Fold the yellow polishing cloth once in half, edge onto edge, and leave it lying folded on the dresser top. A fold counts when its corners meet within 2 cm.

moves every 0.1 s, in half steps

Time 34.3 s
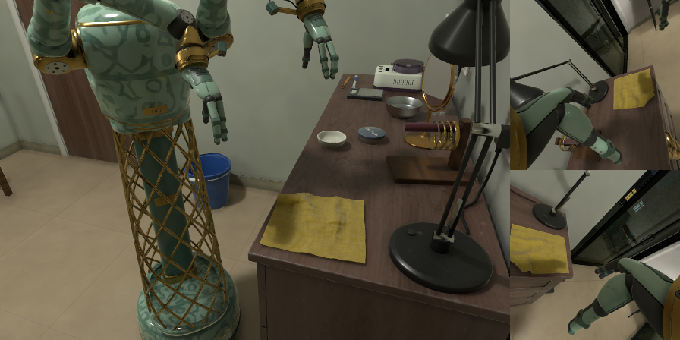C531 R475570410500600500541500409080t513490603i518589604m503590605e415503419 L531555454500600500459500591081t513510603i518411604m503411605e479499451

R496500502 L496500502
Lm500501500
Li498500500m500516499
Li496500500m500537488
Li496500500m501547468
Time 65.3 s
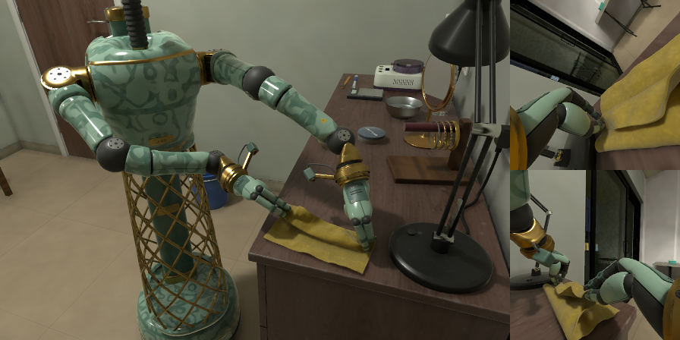C531 R509610395581553473497458409000t513533605i520541605m504539606e421585415 L545617377527595483503517598000t513466604i514453605m506463554e498557440

R491510493527514486500
R490512495529514487500
R490512495529516487500
R492512495527514486500
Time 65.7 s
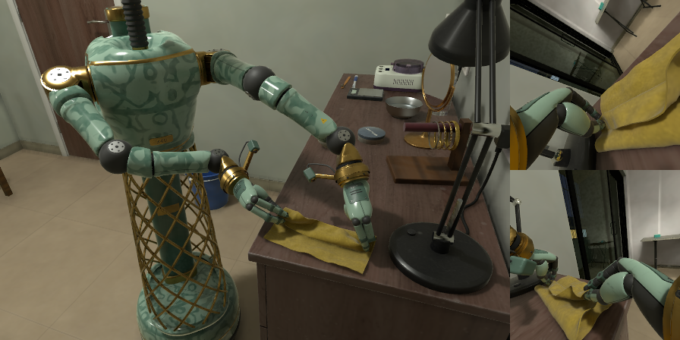C531 R507612393583550475483480404000t513533605i520541605m504539606e422587417 L545617377527595483503517598000t513466604i514453605m506463554e498557440

R492512495525514486500
R492510497523512488500
R492508499519510492500e503510512
R494504499513508493500
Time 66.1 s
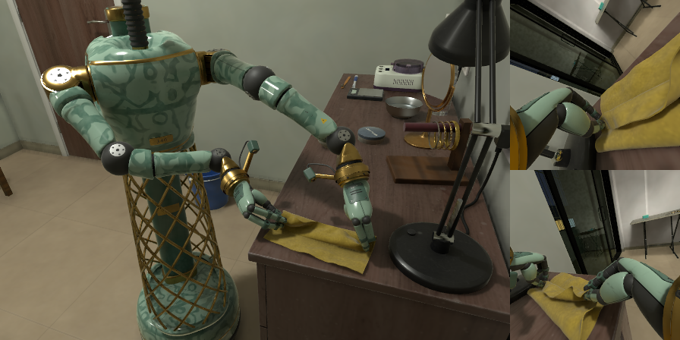C531 R507615393585547475474497404000t513533605i520541605m504539606e422589418 L545617377527595483503517598000t513466604i514453605m506463554e498557440

R496504500508504497500
R496500502504502498500
R496498502
hold
hold
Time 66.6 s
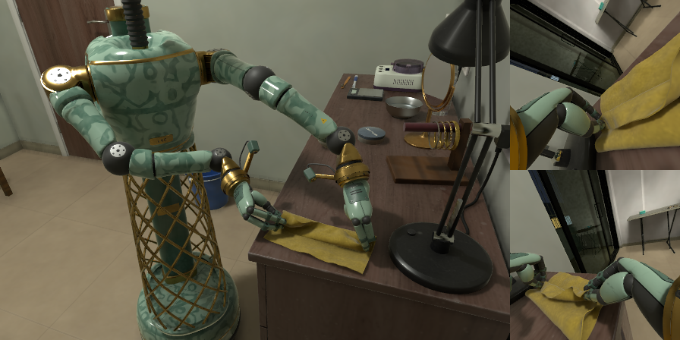C531 R507615392585547476472500404000t513533605i520541605m504539606e422589419 L545617377527595483503517598000t513466604i514453605m506463554e498557440

R498492504 L495492506
R497484508 L495484506
R499476510 L495476508
R501472512 L497472508
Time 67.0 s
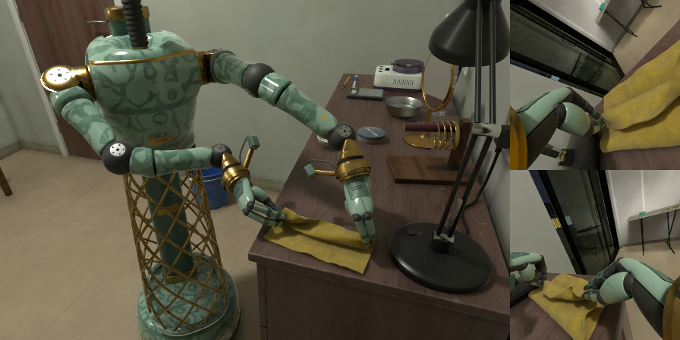C531 R507612393585547476472500404000t513533605i520541605m504539606e422588419 L546614377527595483503517598000t513466604i514453605m506463554e497555439

R504470518 L499470508
R506472521 L499470510
R508476523 L499470510
R508480523 L499474510
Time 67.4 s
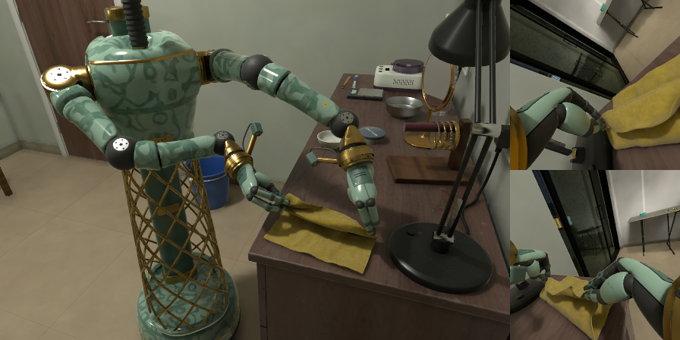C531 R509606398585547476472500404000t513533605i520541605m504539606e425586420 L547608378527595482503517598000t513466604i514453605m506463554e497551440

R504486518 L499480510
R501492512 L499486508
R499496508
R498498504
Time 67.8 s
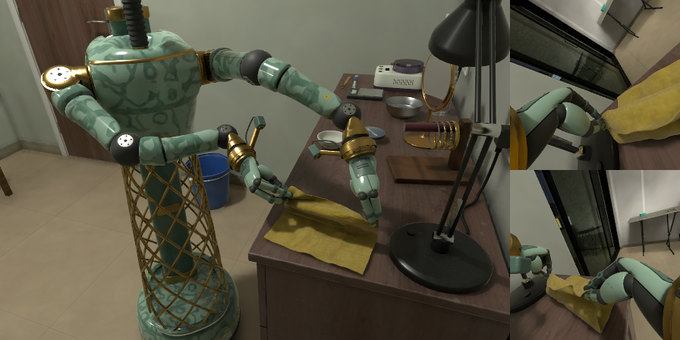C531 R510604400585547475472500404000t513533605i520541605m504539606e426585421 L547605379527595483503517598000t513466604i514453605m506463554e497549440

hold
hold
R495494506 L495496508
R493492507 L497494508
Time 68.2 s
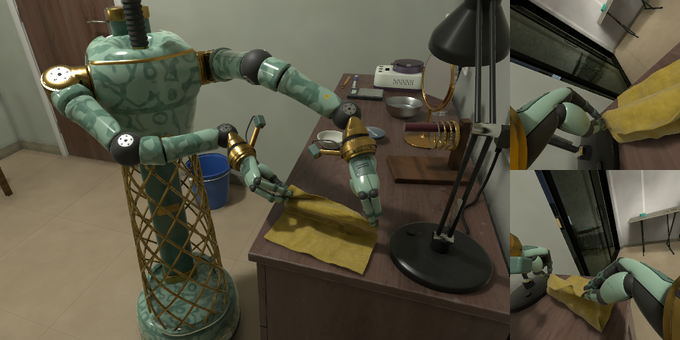C531 R510604401585547476472500404000t513533605i520541605m504539606e426585421 L548604379527595483503517598000t513466604i514453605m506463554e497549440

R493492507 L499494508
R493494507 L499494508
L497496508
R496498504 Lt501495499i501504499
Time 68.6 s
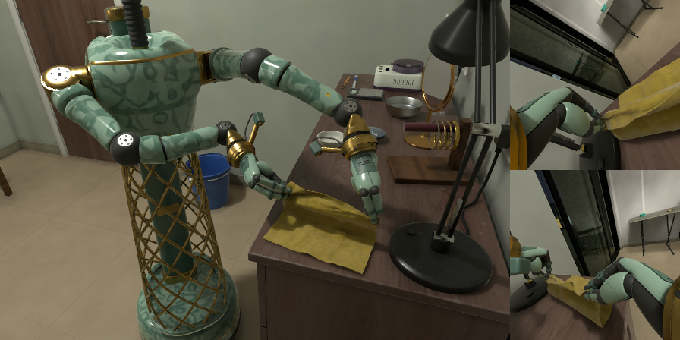C531 R510603402585547475472500404000t513533605i520541605m504539606e426585421 L548604380527595483503517598000t513466604i514454605m506463554e497548440

R496498502 Lt501494498i501506498
Lt501493498i501507498m500500499
Lt501491497i502509497
R492502497 L492502499500500498500t501489496i502510496
R489504491 L489506493498500496500t500490496i501509496
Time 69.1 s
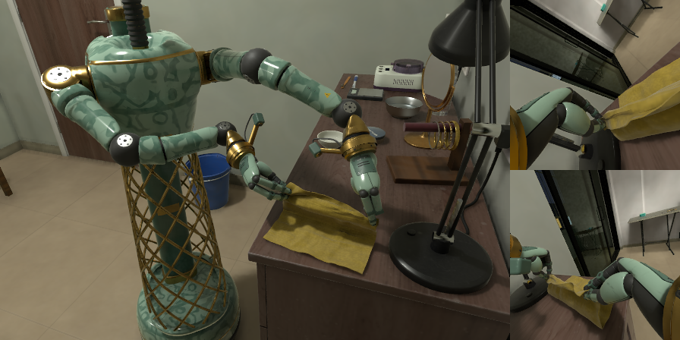C531 R510603401585547476472500404000t513533605i520541605m504539606e426585421 L548604379527595483503517598000t514466604i515454605m506463553e497548440

R484510482 L483512486499498494500t500494498i500505498m500499499
R482516478 L480518482501498492500t500496499i500504499m500499500
R482522478 L480522482501500492500m500500501
R482524478 L483524484499500492500
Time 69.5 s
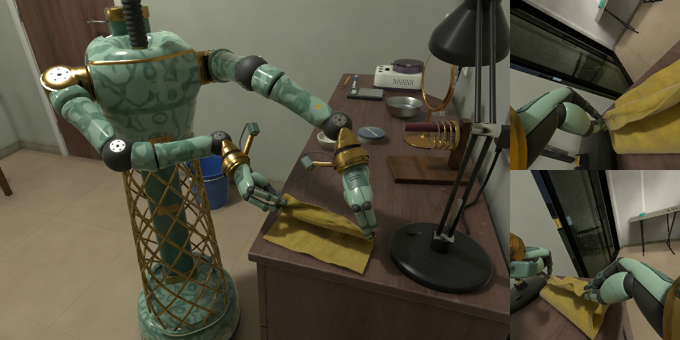C531 R507607396585547475472500404000t513533605i520541605m504539606e423586418 L545609374533593483503517599000t513466604i514454605m506462554e494551438

R484526482 L485526489499498492500t500495498
R487528487 L485528491499498492500m500500501
R489528489 L488526495499500492500
R491524491 L490524499499500494500
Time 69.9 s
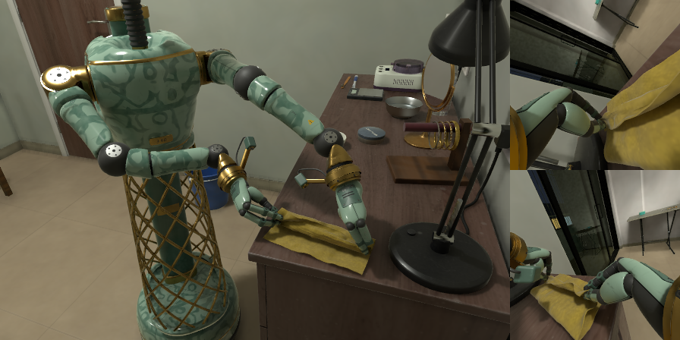C531 R505614393585547475472500404000t513533605i520541605m504539606e421588417 L543615371538591483503517598000t513466604i514454605m506462555e493556437

R492518497 L492516503500498496500
R494512499 L494510503500500496500
hold
hold
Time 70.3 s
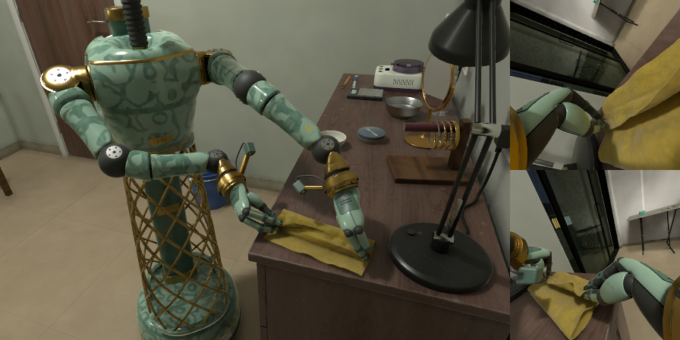C531 R505616392585547476472500404000t513533605i520541605m504539606e420589417 L543617371540590483504517598000t513466604i514454605m506462555e493558437

L495498508
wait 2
Lt500497499i500502499m500500502
Lt500501500i500499500m500501503
Lt499504500i499496500m500501507
Lt499504501
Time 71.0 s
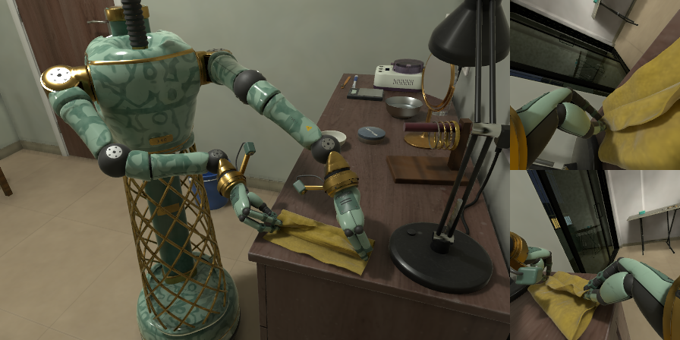C531 R505616392585547475472500404000t513533605i520541605m504539606e420589417 L543617371540590483504517598000t513469604i513452605m506464560e493558437

Lt500504500
Lt500505500i499496500
hold
L493496507t500504500i499495500
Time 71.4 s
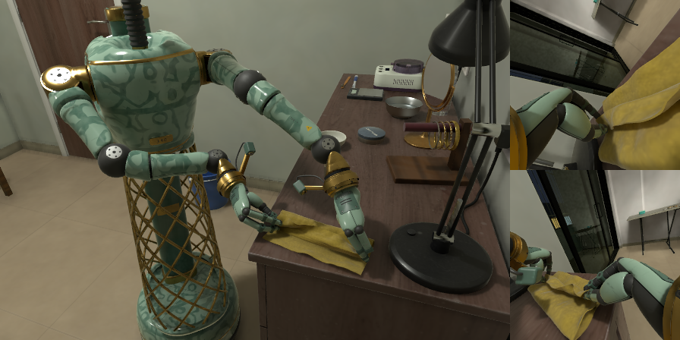C531 R505616392585547476472500404000t513533605i520541605m504539606e420589417 L543617371540590483504517598005t512474604i513448605m506463562e493558437

Lt500504500
L493496505t500505500i500495500
L495496506t500505500i500495500
L495496506t500504500
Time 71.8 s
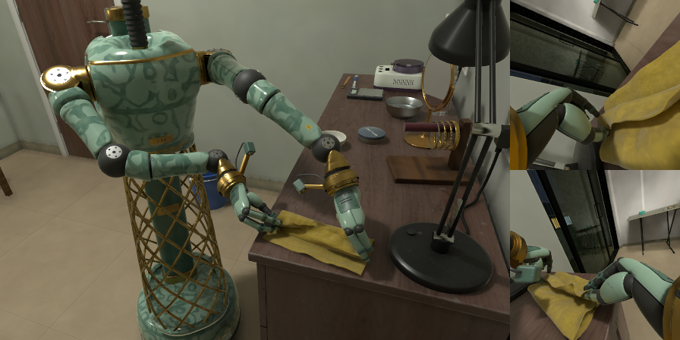C531 R504616392585547476472500404000t513533605i520541605m504539606e420589417 L543616371540590483504517598013t512479604i513442605m506463562e493558437

L493494505t500505500i500495500
L493492505
L491492505
L492492503
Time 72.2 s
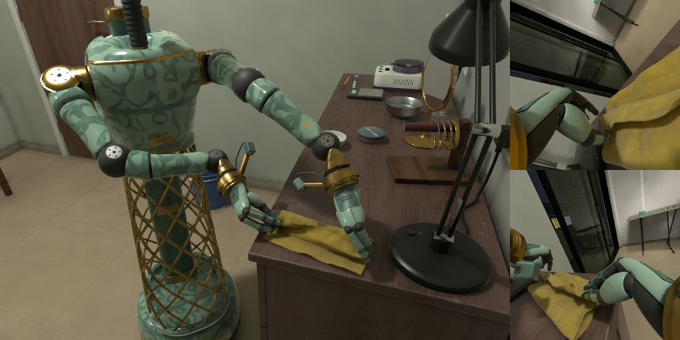C531 R505616392585547476472500404000t513533605i520541605m504539606e420589417 L543615371540590483504517598019t512483604i513438605m506463562e492557437

hold
hold
hold
L495490516493502505500t501505500i500495500
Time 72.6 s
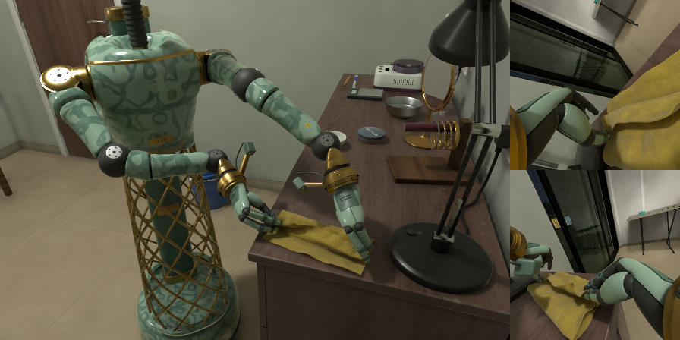C531 R505616392585547476472500404000t513533605i520541605m504539606e420589417 L543614370539590482504518598020t512483604i513438605m506463562e492557437

L494482524489506511500
L487480531484510517500t500504500
L481480536478514520500
L474484538476514520500
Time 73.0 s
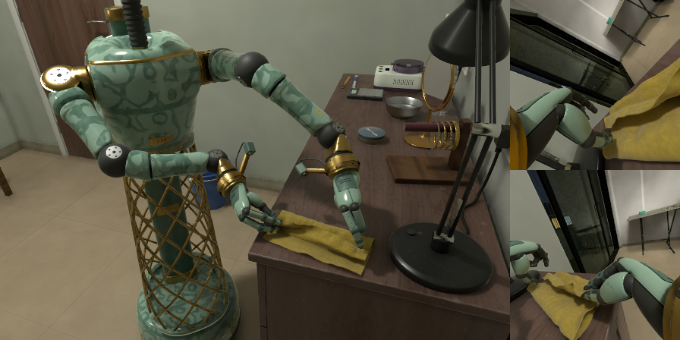C531 R505616392585547476472500404000t513533605i520541605m504539606e420589417 L540610376525591466509532594027t513488604i513433605m506463562e494550439

L471488535478514522500
L467494533478514522500
L467498533478514522500
L467504531478514522500
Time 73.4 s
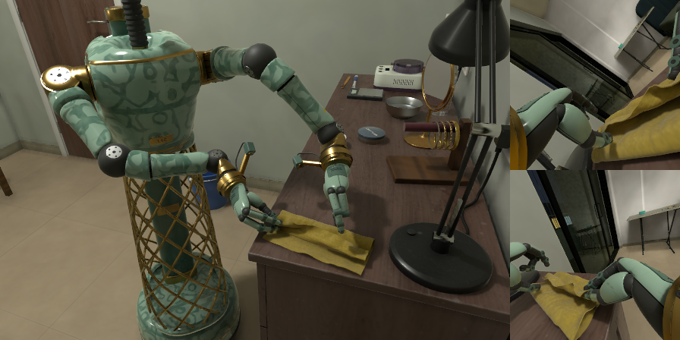C531 R505616392585547476472500404000t513533605i520541605m504539606e420589417 L533609382506586449511550586027t513488604i513433605m506463562e498546441

L467512527480514522500
L476516520482512518500
L485518511487508513500
L488514495493502507500
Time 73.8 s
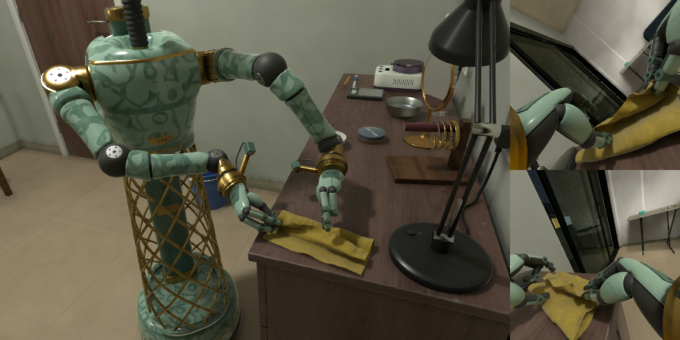C531 R505616392585547476472500404000t513533605i520541605m504539606e420589417 L528613385492579439510561578027t513488604i513433605m506463562e503551444

L490506481498498502500
L488502475500496500500
L490500473500494500500
L493498471500492500500
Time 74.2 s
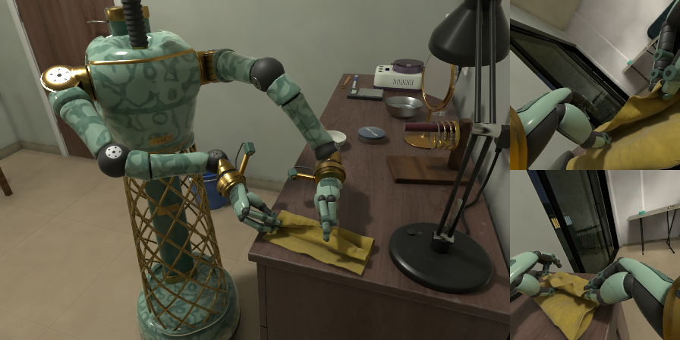C531 R504616392585547476472500404000t513533605i520541605m504539606e420589417 L527613379494579439507562578027t513488604i513433605m506463562e502554443

L493496471500492500500
L494496477500494498500
L495496484
L495496493500498500500
